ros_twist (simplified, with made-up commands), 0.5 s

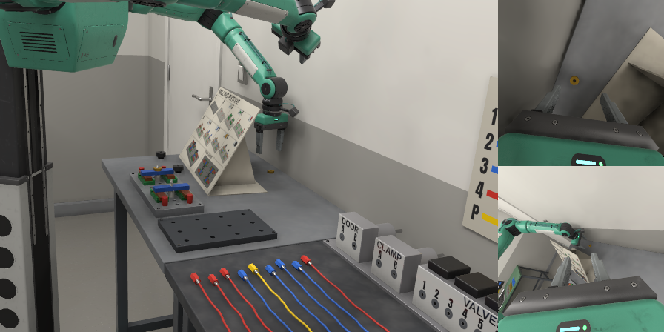R 630 42 449, -3 87 -48, 83 -25 -51, 40. L 537 448 90, 0 0 -100, -67 -75 0, 78. Base. Camera 727 -1286 549, -14 95 -29, 98 16 6

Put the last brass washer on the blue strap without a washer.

right_twist: {linear: {x: 0.000, y: 0.000, z: 0.000}, angular: {x: 0.00, y: 0.00, z: 0.00}}
right_gripper: {position: 0.040}
left_twist: {linear: {x: 0.001, y: 0.002, z: -0.094}, angular: {x: -0.01, y: 0.01, z: 0.00}}
left_gripper: {position: 0.078}
cmd_vel: {linear: {x: 0.000, y: 0.000}, angular: {z: 0.000}}
